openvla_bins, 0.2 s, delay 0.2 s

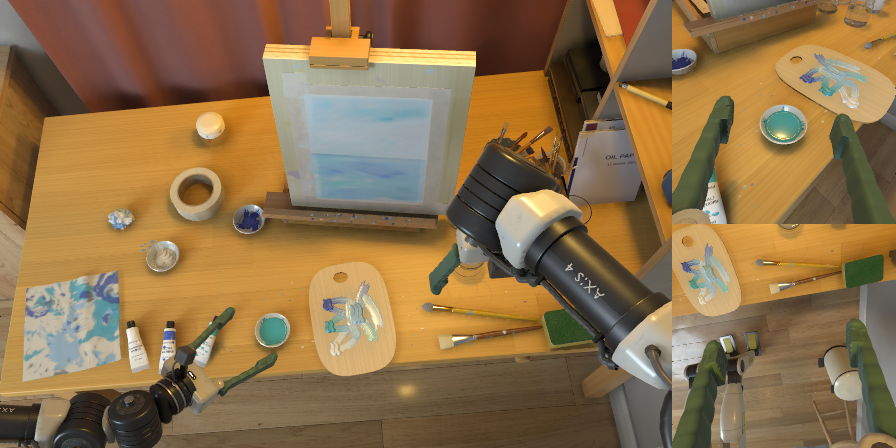R 214 78 925, 7 43 90, 100 -9 -4, 124. L -162 211 1183, 63 -42 66, 70 67 -25, 102. Camera 1967, -7 -43 -90

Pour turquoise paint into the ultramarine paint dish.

128 128 128 128 128 128 255 129 128 129 127 131 123 210
